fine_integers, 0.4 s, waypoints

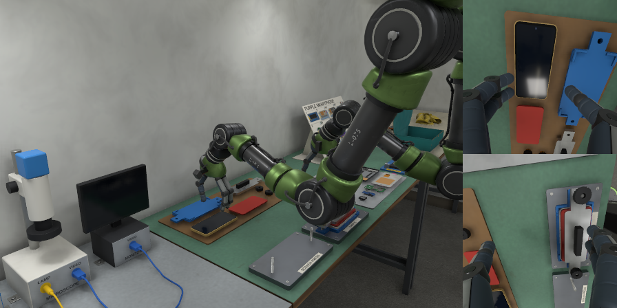R 423 -161 124, 0 0 -100, -100 0 0, 126, tips 0 -75 146, 12 74 147, -12 74 147. L 632 143 82, -1 0 -100, 100 3 -1, 72, tips 0 45 145, 12 -45 147, -12 -45 147. Base. Camera -114 898 569, 63 -71 -30, -75 -66 -1
42312,-16057,12430,-22181,22216,26,12610,0,-7487,14558,1152,7367,14673,-1151,7368,14672,63224,14311,8163,-21845,-22532,95,7246,0,4505,14508,1152,-4451,14656,-1151,-4451,14657,0,0,0

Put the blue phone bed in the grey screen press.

42333,-16050,12404,-22178,22212,27,12610,0,-7483,14560,1151,7360,14675,-1151,7360,14675,73830,13054,7427,-21756,-22686,-47,7353,0,4580,14495,1152,-4521,14593,-1151,-4521,14593,4,-15,-1
